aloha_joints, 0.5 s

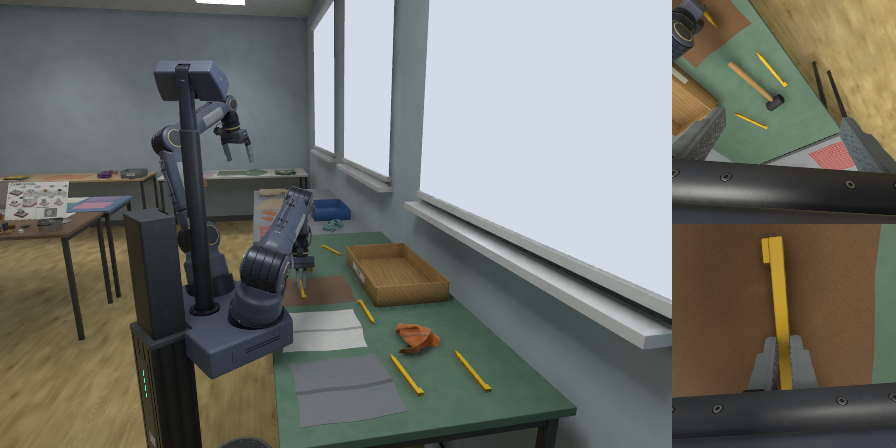R joints -39 81 1 57 -21 71 -4, 450 138 26, -14 -21 -97, -84 54 0, 11. L joints 16 -5 7 65 -21 99 -1, 363 421 530, 26 8 -96, -30 95 0, 110. Torso joints 594. Base. Camera -511 -1096 688, 66 71 -25, 73 -68 0
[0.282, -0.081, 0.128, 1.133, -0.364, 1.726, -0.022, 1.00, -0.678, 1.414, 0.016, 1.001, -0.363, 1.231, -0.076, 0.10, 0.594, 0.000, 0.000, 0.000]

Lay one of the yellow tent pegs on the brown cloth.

[0.282, -0.081, 0.128, 1.133, -0.364, 1.726, -0.022, 1.00, -0.678, 1.421, 0.015, 1.000, -0.364, 1.224, -0.074, 0.00, 0.594, 0.000, 0.000, 0.000]
